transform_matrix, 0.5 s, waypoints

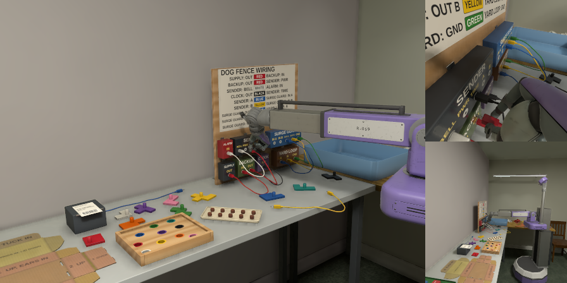R 826 -163 170, 52 0 -86, -25 -95 -15, 0, tips 16 37 122, 16 61 122, 7 32 72, -8 29 65, -17 30 57. Base. Camera -171 1315 626, 63 -75 -22, -77 -64 -3
matrix: 0.818 -0.255 0.516 0.826 -0.297 -0.955 0.000 -0.163 0.492 -0.153 -0.857 0.170; gripper: 0.000; thumb: 0.016 0.037 0.122; index: 0.016 0.061 0.122; middle: 0.007 0.032 0.072; ring: -0.008 0.029 0.065; little: -0.017 0.030 0.057
base: 0.000 0.000 0.000

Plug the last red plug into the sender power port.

matrix: 0.818 -0.254 0.516 0.842 -0.298 -0.955 0.002 -0.165 0.493 -0.155 -0.856 0.170; thumb: 0.016 0.044 0.119; index: 0.017 0.054 0.120; ring: -0.008 0.029 0.063; little: -0.016 0.031 0.058
